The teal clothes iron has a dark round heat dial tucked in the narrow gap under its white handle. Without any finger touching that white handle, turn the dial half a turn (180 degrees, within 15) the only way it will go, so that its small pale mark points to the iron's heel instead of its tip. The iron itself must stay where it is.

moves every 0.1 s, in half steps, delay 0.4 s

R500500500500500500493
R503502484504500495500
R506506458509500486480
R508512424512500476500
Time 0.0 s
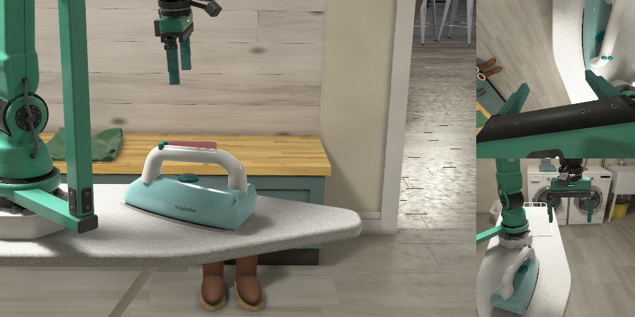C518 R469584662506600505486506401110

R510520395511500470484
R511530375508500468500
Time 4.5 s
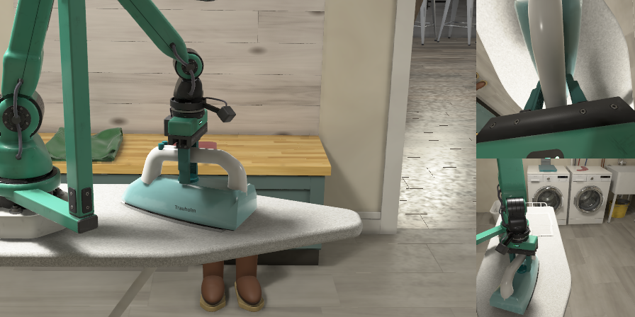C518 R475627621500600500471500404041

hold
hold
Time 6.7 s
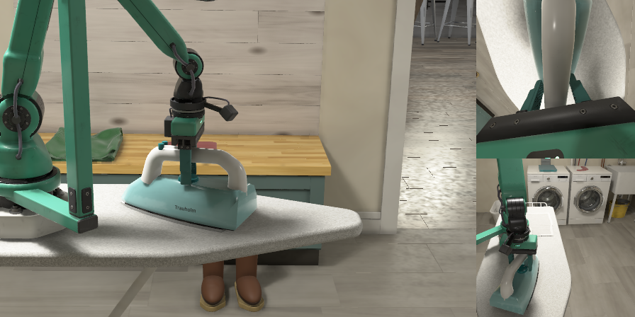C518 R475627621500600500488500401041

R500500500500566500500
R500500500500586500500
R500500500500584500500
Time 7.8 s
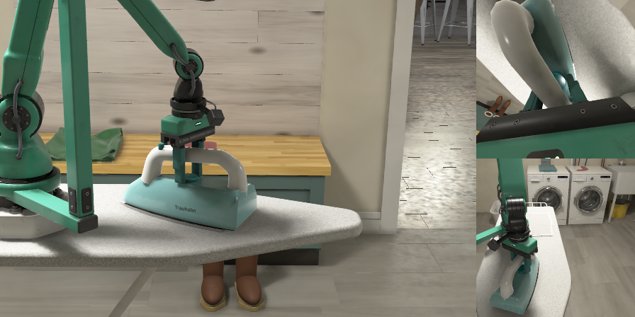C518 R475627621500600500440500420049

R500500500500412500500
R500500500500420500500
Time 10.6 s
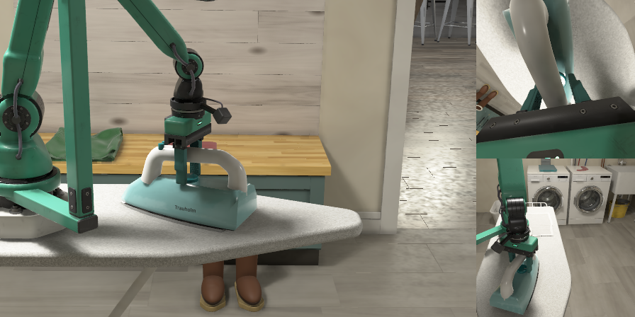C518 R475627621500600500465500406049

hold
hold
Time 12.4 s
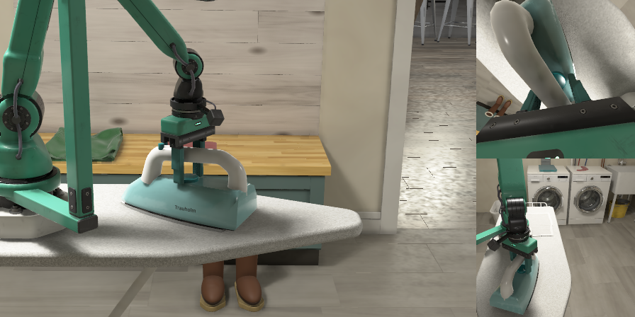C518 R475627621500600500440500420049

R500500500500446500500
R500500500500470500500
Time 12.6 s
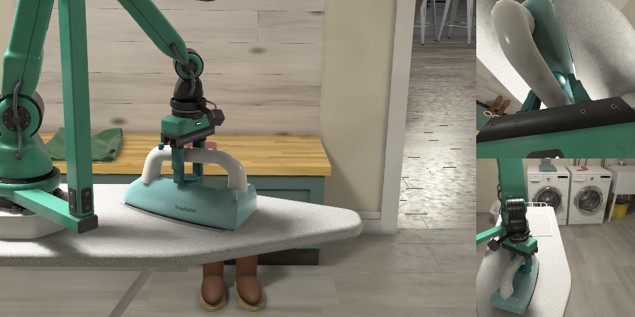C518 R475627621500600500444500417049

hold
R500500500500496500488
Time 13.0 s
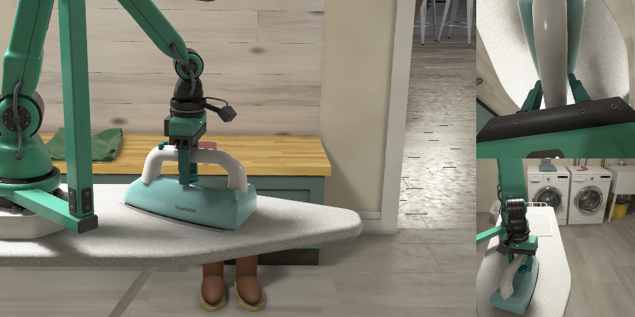C518 R475627621500600500483500402049

hold
R500500500500506500500
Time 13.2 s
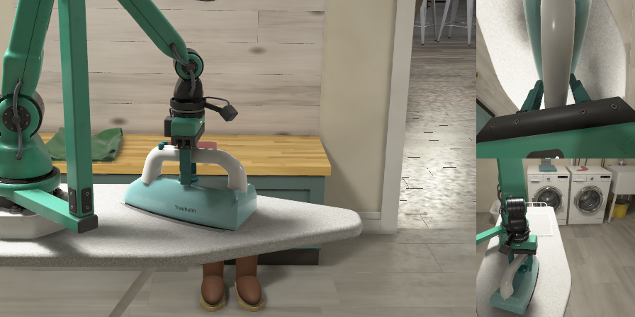C518 R475627621500600500488500401049

R500500500500534500495
R500500500500566500500
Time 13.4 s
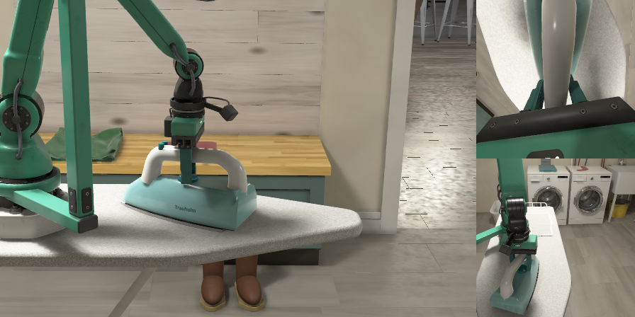C518 R475627621500600500488500401041

R500500500500586500500
R500500500500584500500
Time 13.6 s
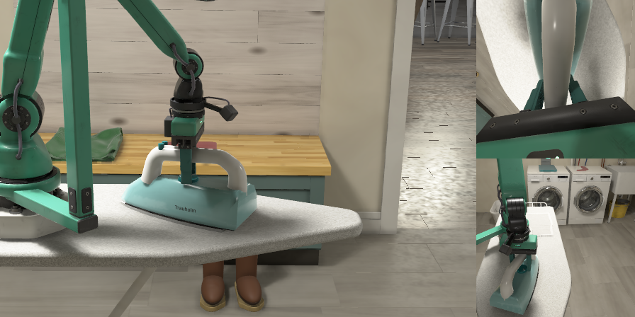C518 R475627621500600500488500401041

R500500500500560500500
R500500500500534500510
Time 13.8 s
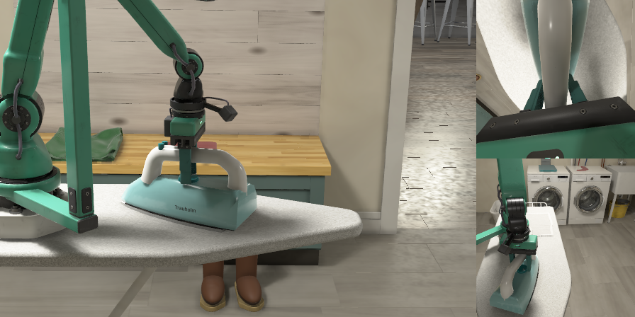C518 R475627621500600500480500402041

R500500500500514500508
hold
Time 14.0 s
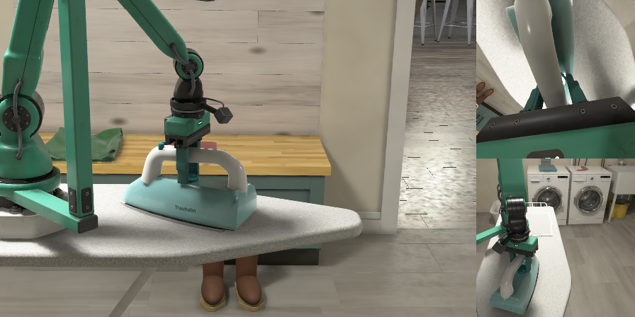C518 R475627621500600500458500409041

hold
R500500500500494500500
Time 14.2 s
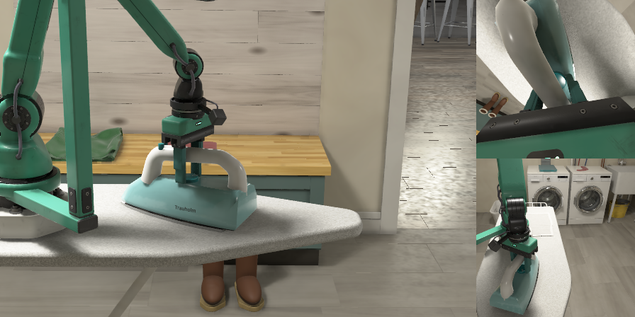C518 R475627621500600500443500418041

R500500500500460500500
R500500500500426500500
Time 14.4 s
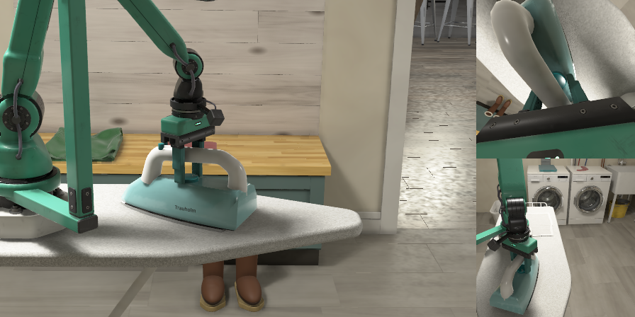C518 R475627621500600500440500420051

R500500500500412500500
R500500500500420500500
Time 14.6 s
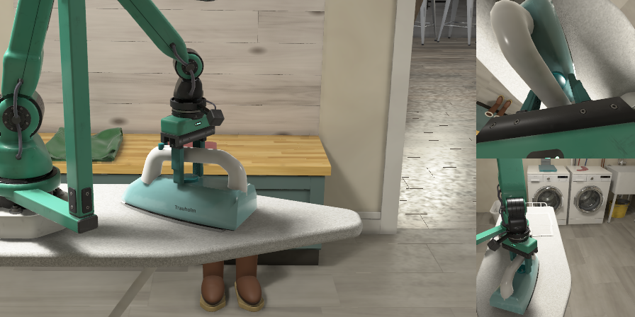C518 R475627621500600500440500420049

R500500500500446500500
R500500500500470500500
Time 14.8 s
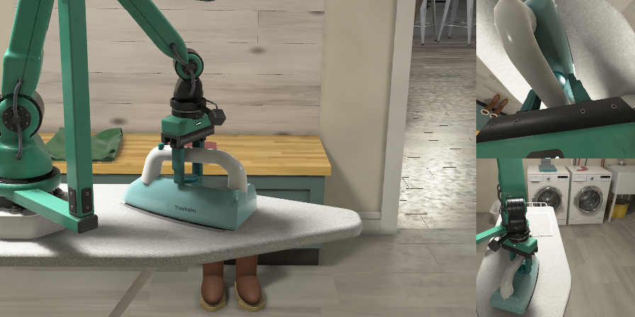C518 R475627621500600500448500415049

hold
R500500500500496500488
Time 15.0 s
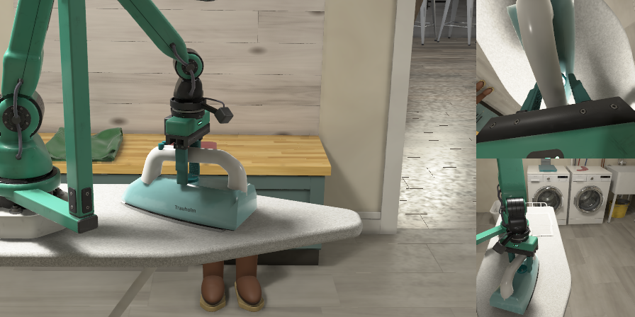C518 R475627621500600500465500406049

hold
hold
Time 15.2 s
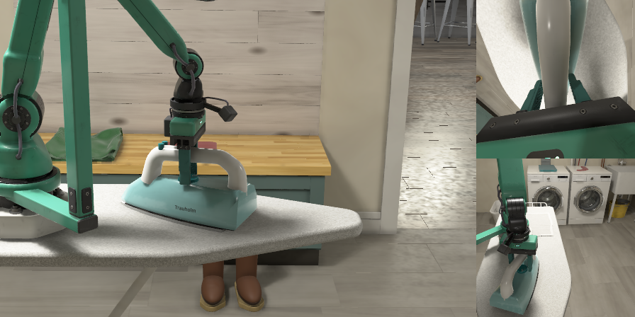C518 R475627621500600500485500401049

hold
R500500500500506500500
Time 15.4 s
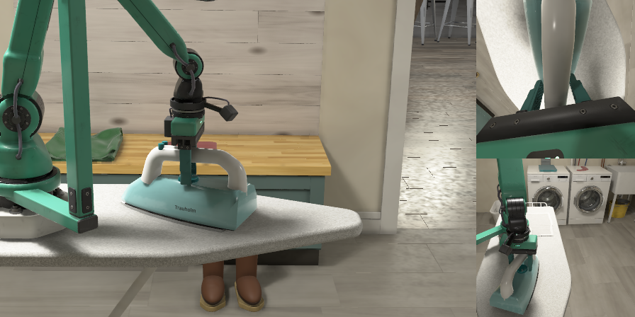C518 R475627621500600500488500401049

R500500500500536500495
R500500500500568500500
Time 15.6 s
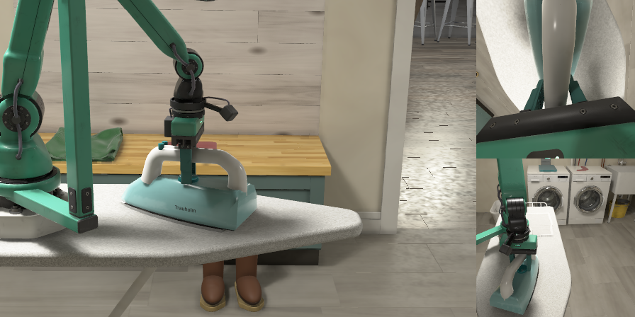C518 R475627621500600500488500401041

R500500500500586500500
R500500500500582500500
R500500500500558500500
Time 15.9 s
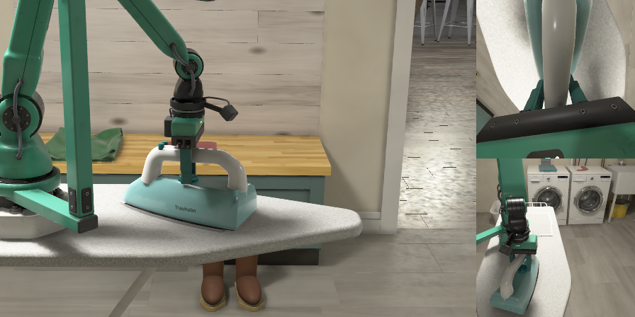C518 R475627621500600500488500401041

R500500500500534500500
hold
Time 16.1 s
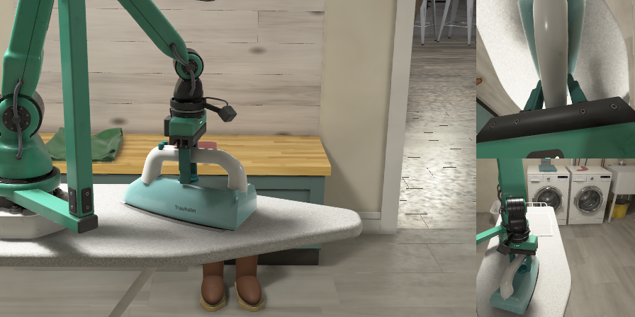C518 R475627621500600500475500403041

hold
hold
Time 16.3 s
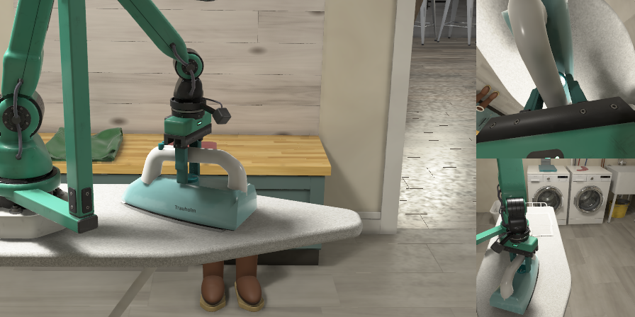C518 R475627621500600500453500412041

hold
R500500500500500500519
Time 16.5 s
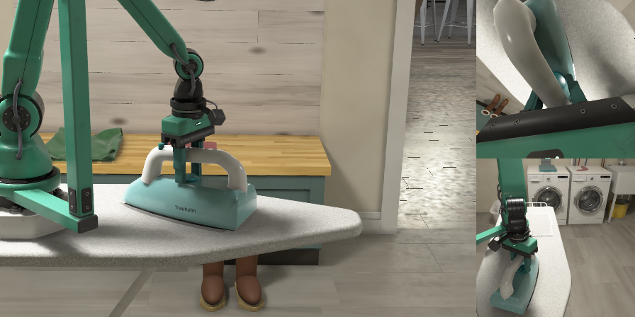C518 R475627621500600500442500419041

hold
hold
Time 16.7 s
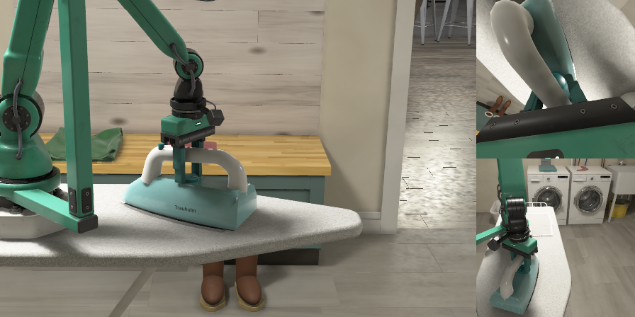C518 R475627621500600500440500420041

hold
R500498500
R500486500
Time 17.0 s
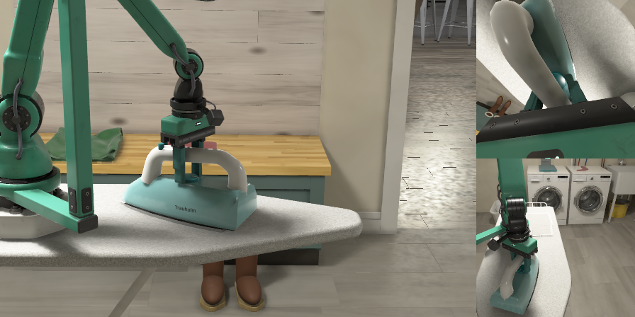C518 R475627621500600500440500420041

R500470500
R500446500
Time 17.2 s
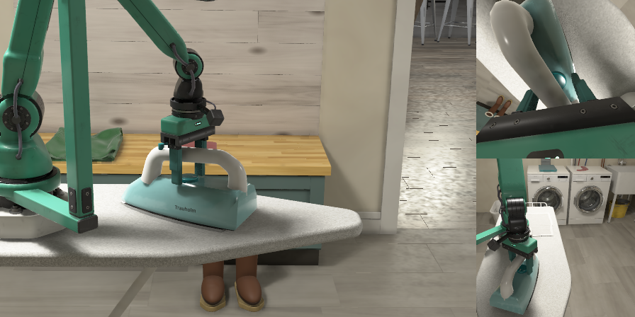C518 R475627621500600500440500420060

R500426500
R500408500
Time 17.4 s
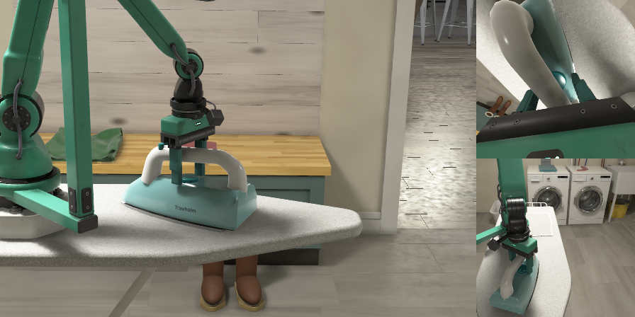C518 R475627621500600500440500420060

R500396500501500498515
R494388501502500491500
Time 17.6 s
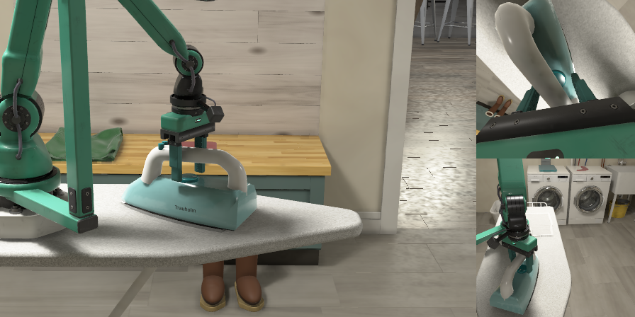C518 R475624621500600500440500420060

R488386498502500481500
R473390496504500473500
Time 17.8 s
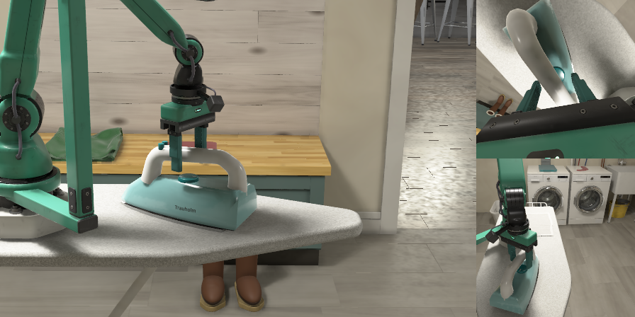C518 R475618621500600500440500420060

R459396493506500467500
R444410490506500464500
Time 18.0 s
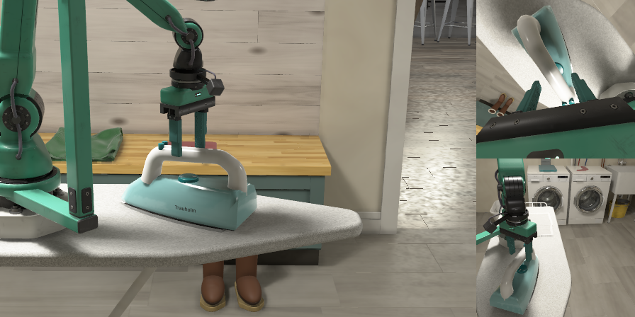C518 R475610621501600500440500420060

R435422488505500465500
R432440489504500470500
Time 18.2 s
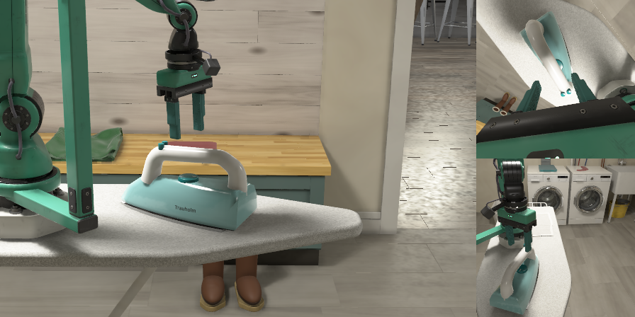C518 R474601621506600501440504420060

R436454490505500475500
R448470491503500484500
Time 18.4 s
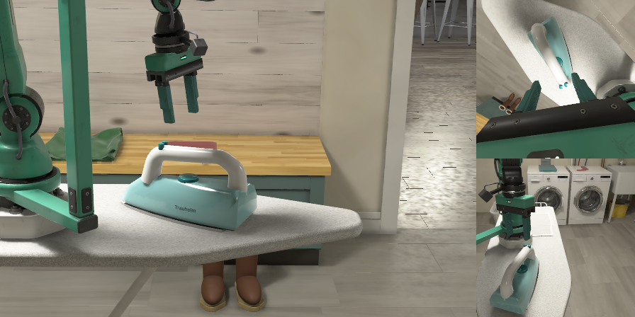C518 R471593620515599502441511420072

R463480495
R477490497501500496500
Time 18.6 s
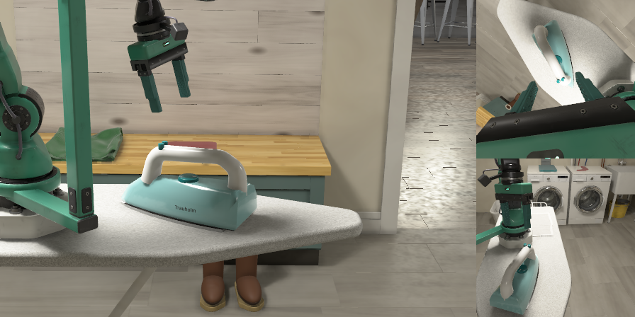C518 R466587619525597504442518420075

hold
hold
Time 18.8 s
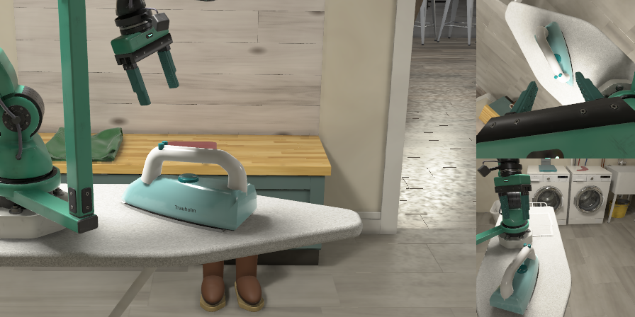C518 R461583619531595505444523421075

hold
hold
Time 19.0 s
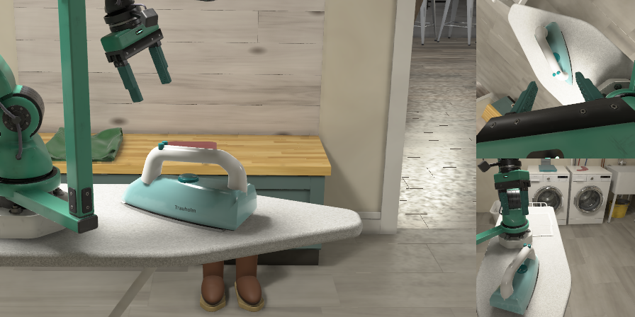C518 R458582618533594505444524421075

hold
hold
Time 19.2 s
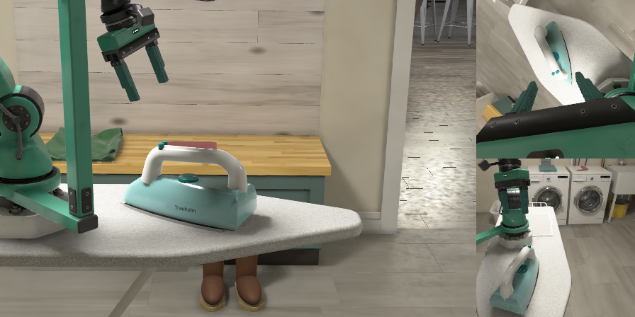C518 R457582618534594506444525421075

hold
hold
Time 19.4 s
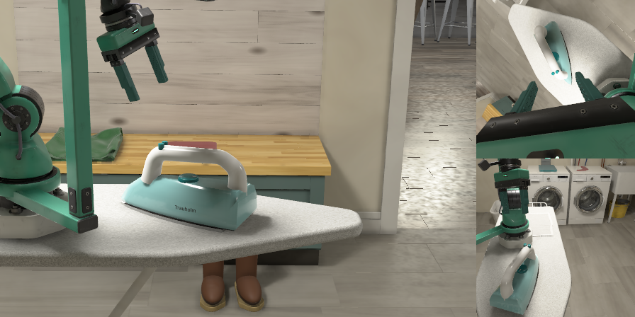C518 R457582618534594506444525421075

hold
hold
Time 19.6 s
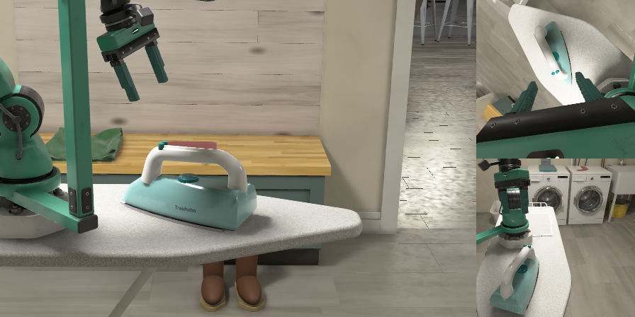C518 R457582618534594506444525421075

hold
hold
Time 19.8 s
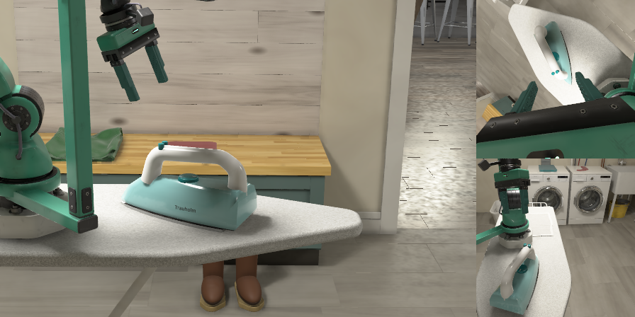C518 R457582618534594506444525421075

hold
hold
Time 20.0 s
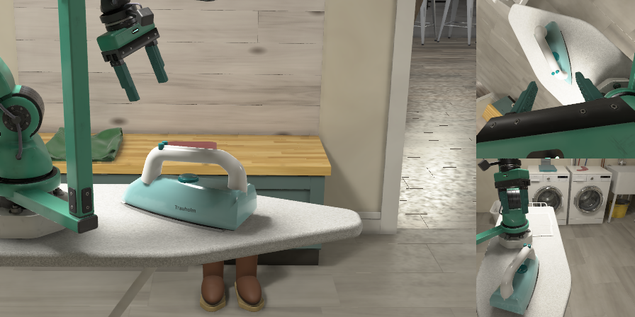C518 R457582618534594506444525421075

done
